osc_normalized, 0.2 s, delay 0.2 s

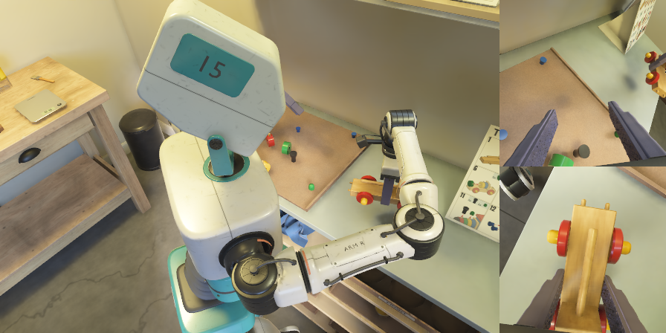R 504 -9 128, 2 0 -100, 64 77 1, 52. L 413 406 176, 48 -61 -63, -22 -78 59, 74. Base. Camera -5 -581 987, 15 69 -70, 94 -32 -12

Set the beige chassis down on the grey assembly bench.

[-0.002, 0.052, -0.098, -0.003, 0.005, -0.314, 0.35, -0.107, 0.330, -0.064, 0.164, 0.049, 0.041, -0.16, 0.000, 0.000, 0.000]
